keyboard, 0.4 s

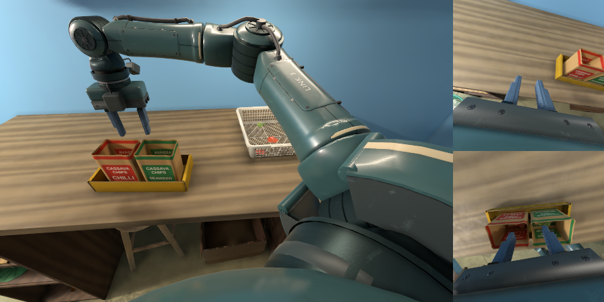R -247 248 382, -1 100 0, 99 1 14, 54. L -522 234 192, -2 69 72, 100 0 3, 30. Base. Head -41 40. Camera 410, 0 64 77, 100 0 0

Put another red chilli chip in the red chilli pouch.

R> d103 f8 w39 q16
